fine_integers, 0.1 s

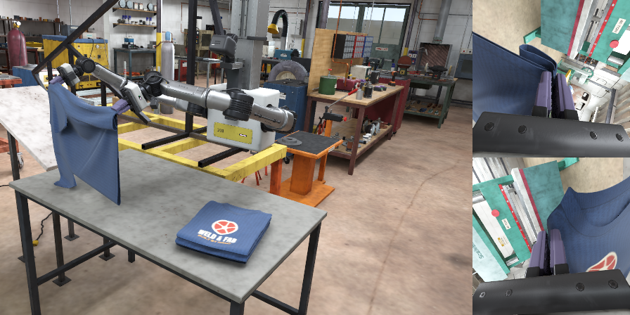R 466 -754 457, 84 -27 -48, -46 14 -88, 4. L 652 -166 457, 84 -26 -48, 46 -14 88, 6. Base. Camera 1614 827 762, -84 -44 -32, -48 87 7
46628,-75353,45733,-13499,18410,-10973,386,65184,-16588,45694,17439,12885,7584,599,0,0,0

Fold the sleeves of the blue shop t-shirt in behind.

44465,-74661,43743,-13367,18777,-10905,124,64550,-16392,43724,17789,12677,7355,745,0,5,2
